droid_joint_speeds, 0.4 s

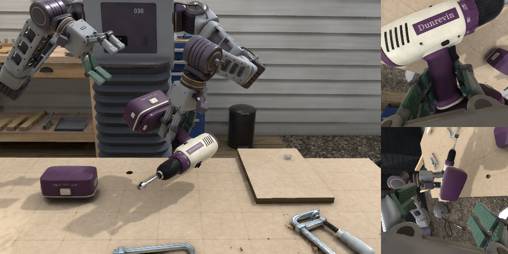R joints 43 28 -31 116 -108 78 -85, 553 10 1136, 26 77 -58, -47 -43 -77, 112. L joints 56 32 -44 80 76 -105 83, 628 184 971, -15 -30 -94, 73 -68 10, 46. Torso joints 364. Camera 1510 198 1324, -93 3 -36, 3 100 2

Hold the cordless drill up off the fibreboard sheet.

[0.13, -0.10, -0.27, -0.07, -0.28, -0.08, -0.31, 0.00, 0.02, -0.01, 0.05, 0.09, 0.14, 0.09, -0.02, 0.67, 0.001]
